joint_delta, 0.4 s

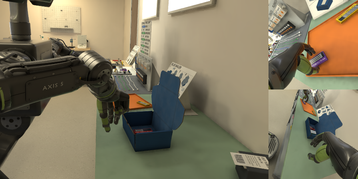R joints 64 96 -56 132 118 -55 -34, 320 -259 209, 9 8 -99, 42 90 11, 30, tips 15 24 124, 23 69 125, 6 70 126, -10 40 66, -21 39 60. L joints 34 96 -63 97 50 -35 63, 391 604 30, 0 5 -100, -84 -54 -3, 51, tips 15 -13 124, 24 -79 125, 7 -80 126, -10 -40 66, -21 -39 60. Torso joints 453. Base. Camera 273 -841 473, 19 95 -26, 98 -18 4

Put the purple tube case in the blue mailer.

R500499500500499500501500t500500500i501500500m500500500r500500500l501500500 L493487491488480511517499t500500500i500500500m500500500r500500499l500500500
